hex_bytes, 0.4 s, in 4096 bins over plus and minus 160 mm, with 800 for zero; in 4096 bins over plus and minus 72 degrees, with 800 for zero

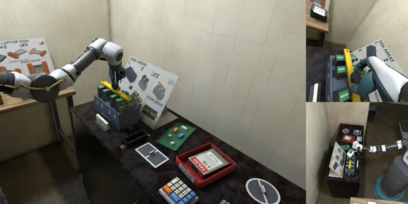R -174 441 960, 0 100 0, -3 0 100, 41, tips 15 19 124, 24 75 125, 6 75 126, -10 40 66, -21 39 60. Base. Camera 638, 3 48 87, 100 -6 0

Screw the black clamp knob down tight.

7FD80E7FD8017FF893AD98018487F78007CD7FA8007CA7F5800800800800800800800800800
